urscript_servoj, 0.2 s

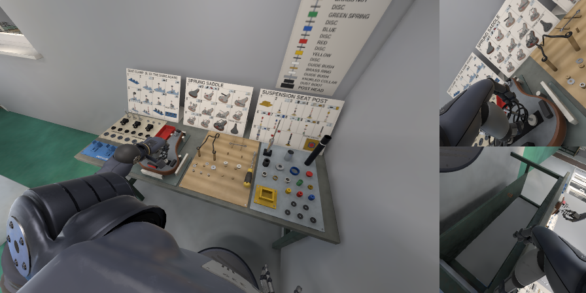R joints -50 12 -5 100 125 -31 135, 229 -164 702, 95 -2 -30, -5 98 -22, 96, tips 15 -12 123, 21 106 124, 4 106 125, -13 107 122, -28 104 102. L joints -39 31 39 130 30 -57 6, 344 497 907, 16 23 -96, -96 -19 -20, 32, tips 14 -20 124, 24 -66 125, 6 -69 126, -10 -43 56, -22 -42 51. Torso joints 739. Head 32 49. Camera 117 41 1448, 56 35 -75, 52 -85 0
servoj([-0.8739, 0.2085, -0.0880, 1.7409, 2.1835, -0.5427, 2.3530]) # right
rq_move(0) # right
set_thumb([0.015, -0.012, 0.123]) # right
set_index([0.021, 0.106, 0.124]) # right
set_middle([0.004, 0.106, 0.125]) # right
set_ring([-0.013, 0.107, 0.122]) # right
set_little([-0.028, 0.104, 0.102]) # right
servoj([-0.6747, 0.5325, 0.6764, 2.2678, 0.5213, -0.9951, 0.1082]) # left
rq_move(169) # left
set_thumb([0.014, -0.020, 0.124]) # left
set_index([0.024, -0.066, 0.125]) # left
set_middle([0.006, -0.069, 0.126]) # left
set_ring([-0.010, -0.043, 0.056]) # left
set_little([-0.022, -0.042, 0.051]) # left
set_torso([0.739])
set_head([0.5509, 0.8494])

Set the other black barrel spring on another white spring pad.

servoj([-0.6716, 0.5122, 0.6485, 2.2405, 0.4971, -0.9564, 0.0958]) # left
rq_move(209) # left
set_thumb([0.015, -0.035, 0.121]) # left
set_index([0.022, -0.058, 0.123]) # left
set_middle([0.006, -0.059, 0.122]) # left
set_little([-0.021, -0.041, 0.052]) # left
